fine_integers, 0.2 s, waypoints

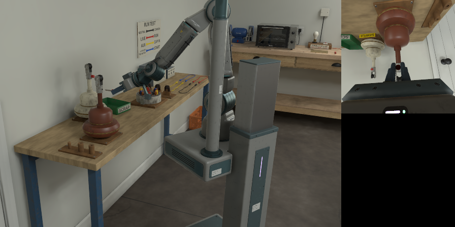R 366 355 241, 72 48 -50, -55 83 0, 13. Base. Camera -1016 1000 667, 78 -53 -33, -56 -83 2
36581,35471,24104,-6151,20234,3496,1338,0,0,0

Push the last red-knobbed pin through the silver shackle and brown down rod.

37304,35841,24093,-6153,20234,3492,0,0,1,-3
